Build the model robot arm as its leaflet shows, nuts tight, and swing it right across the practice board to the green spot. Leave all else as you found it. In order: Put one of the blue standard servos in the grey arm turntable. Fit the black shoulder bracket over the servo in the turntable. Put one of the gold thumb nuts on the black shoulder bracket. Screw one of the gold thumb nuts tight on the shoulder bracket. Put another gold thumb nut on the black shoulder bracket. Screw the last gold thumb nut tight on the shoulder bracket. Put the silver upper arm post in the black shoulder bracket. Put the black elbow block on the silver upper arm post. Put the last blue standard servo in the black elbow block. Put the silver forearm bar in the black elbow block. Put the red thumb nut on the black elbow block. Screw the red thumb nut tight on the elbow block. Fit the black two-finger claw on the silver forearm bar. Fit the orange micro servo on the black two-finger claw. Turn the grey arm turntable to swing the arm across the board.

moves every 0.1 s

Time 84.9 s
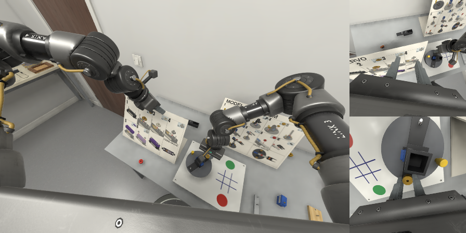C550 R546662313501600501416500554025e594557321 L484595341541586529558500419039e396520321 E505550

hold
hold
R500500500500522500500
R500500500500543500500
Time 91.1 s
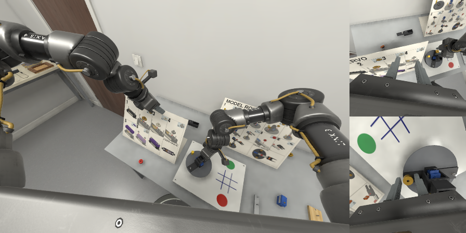C550 R547661313501600501422502437034e600566318 L482594341540586530560500420039e394520320 E505550

R533475502503487498500 L451499513500486500500
R549477502505481495503e537472485 L448499514500484501500
R555485499505478493500e532469485 L451500515500484501500
R557488498504478491505e530472485 L453500515500485501500
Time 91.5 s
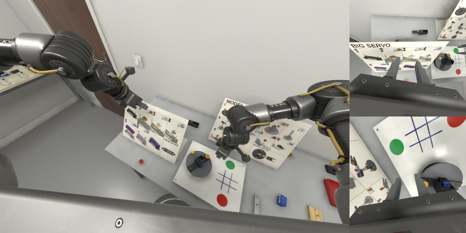C550 R565652313506599508441510420037e614555313 L461594347533587538576500435039e379523311 E505550

R556490496503478490500e531481481 L459500513500489500500
R556490494502478488500 L467500510500493500500
R556491493502478487500 L482501505
R557493492501478486503 L495500501
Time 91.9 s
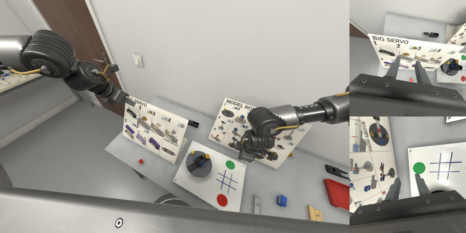C550 R589648311518597516472521406039e628549303 L447595351528587541583500444039e371525304 E505550

R558495492500478486500
R558495492500478486500
R557495491499477486500e536499457 L500500500
R556495491499477487500e538500447
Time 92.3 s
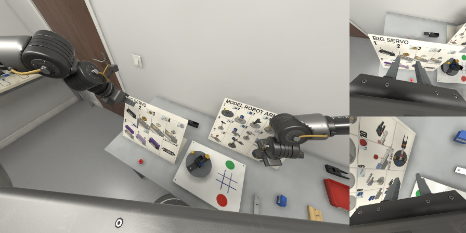C550 R609646309529593523503523403042e642548287 L447595351528587541583500444039e370525304 E505550

R555496492498477488500
R555498493498476489504
R551498496498476491500
R550500496498477492505
